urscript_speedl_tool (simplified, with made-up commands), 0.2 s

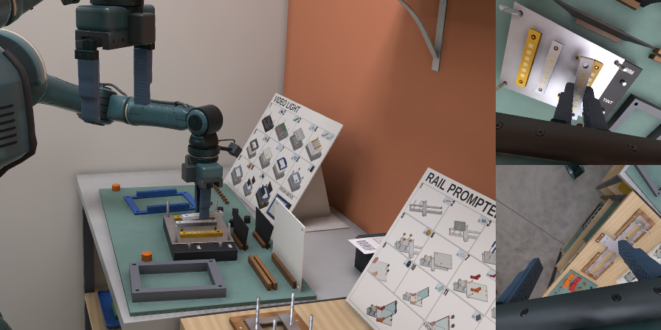R -156 175 869, 0 100 0, 37 0 93, 110. L -77 531 1455, 0 100 0, 42 0 -91, 15. Base. Camera 620, 1 28 96, 100 -4 0

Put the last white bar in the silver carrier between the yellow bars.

right: speedl(in_tool([0.000, 0.000, 0.000, 0.00, 0.00, 0.00]), a=5)
right: rq_move(0)
left: speedl(in_tool([-0.006, -0.060, 0.064, 0.00, 0.00, 0.68]), a=5)
left: rq_move(255)
set_base([0.000, 0.000, 0.00])
